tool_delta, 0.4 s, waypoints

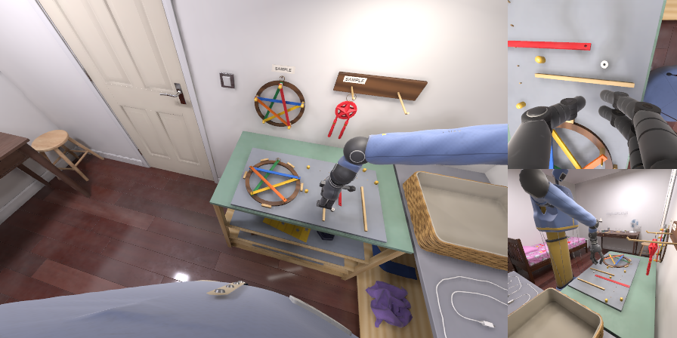R 323 791 457, 3 98 18, -25 18 -95, 23, tips 0 -23 176, 15 22 178, -15 22 178. Base. Camera 887, 0 78 62, 100 1 0

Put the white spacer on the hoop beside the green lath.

R563507515480502486499t500500500i500500500m500500500 B500500500
